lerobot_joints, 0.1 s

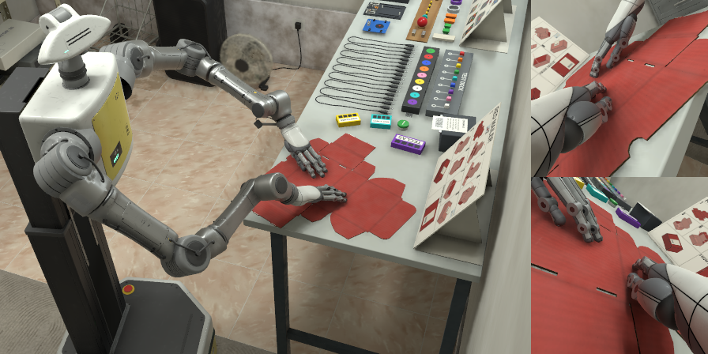R joints 40 6 -63 78 8 -54 45, 631 144 790, 12 7 -99, 82 55 14, 36, tips 32 110 94, 29 154 103, 4 169 106, -19 157 104. L joints 16 62 -37 103 75 -36 -23, 571 355 792, 9 -10 -99, -68 72 -13, 37, tips 32 -109 95, 29 -156 103, 2 -168 107, -19 -157 104. Torso joints 774. Base. Camera 741 -1289 2240, -13 73 -67, 99 13 -4
{"right_j1.pos": 40.1, "right_j2.pos": 6.5, "right_j3.pos": -62.7, "right_j4.pos": 78.2, "right_j5.pos": 7.9, "right_j6.pos": -53.9, "right_j7.pos": 44.8, "right_grip.pos": 34, "right_thumb_x.pos": 31.9, "right_thumb_y.pos": 109.8, "right_thumb_z.pos": 94.0, "right_index_x.pos": 29.4, "right_index_y.pos": 154.4, "right_index_z.pos": 102.6, "right_middle_x.pos": 4.1, "right_middle_y.pos": 168.7, "right_middle_z.pos": 106.2, "right_ring_x.pos": -19.0, "right_ring_y.pos": 157.0, "right_ring_z.pos": 104.1, "left_j1.pos": 15.8, "left_j2.pos": 61.9, "left_j3.pos": -37.2, "left_j4.pos": 102.9, "left_j5.pos": 75.3, "left_j6.pos": -35.6, "left_j7.pos": -22.8, "left_grip.pos": 35, "left_thumb_x.pos": 31.7, "left_thumb_y.pos": -109.1, "left_thumb_z.pos": 95.1, "left_index_x.pos": 29.0, "left_index_y.pos": -155.6, "left_index_z.pos": 102.8, "left_middle_x.pos": 2.4, "left_middle_y.pos": -168.1, "left_middle_z.pos": 106.7, "left_ring_x.pos": -19.0, "left_ring_y.pos": -157.0, "left_ring_z.pos": 103.9, "t1.pos": 773.9, "forward.pos": 0.0, "left.pos": 0.0, "turn_left.pos": 0.0}

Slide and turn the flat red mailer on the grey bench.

{"right_j1.pos": 40.8, "right_j2.pos": 10.5, "right_j3.pos": -63.3, "right_j4.pos": 81.2, "right_j5.pos": 16.0, "right_j6.pos": -53.6, "right_j7.pos": 38.6, "right_grip.pos": 43, "right_thumb_x.pos": 29.0, "right_thumb_y.pos": 97.9, "right_thumb_z.pos": 107.6, "right_index_x.pos": 30.3, "right_index_y.pos": 158.4, "right_index_z.pos": 98.4, "right_middle_x.pos": 5.4, "right_middle_y.pos": 160.1, "right_middle_z.pos": 115.7, "right_ring_x.pos": -19.0, "right_ring_y.pos": 155.0, "right_ring_z.pos": 107.1, "left_j1.pos": 11.9, "left_j2.pos": 59.3, "left_j3.pos": -37.4, "left_j4.pos": 109.1, "left_j5.pos": 58.2, "left_j6.pos": -38.1, "left_j7.pos": -6.7, "left_grip.pos": 44, "left_thumb_x.pos": 28.7, "left_thumb_y.pos": -97.1, "left_thumb_z.pos": 109.1, "left_index_x.pos": 29.0, "left_index_y.pos": -155.6, "left_index_z.pos": 101.8, "left_middle_x.pos": 6.4, "left_middle_y.pos": -162.1, "left_middle_z.pos": 113.7, "left_ring_x.pos": -19.0, "left_ring_y.pos": -155.0, "left_ring_z.pos": 105.9, "t1.pos": 772.4, "forward.pos": -0.3, "left.pos": -0.1, "turn_left.pos": 0.0}
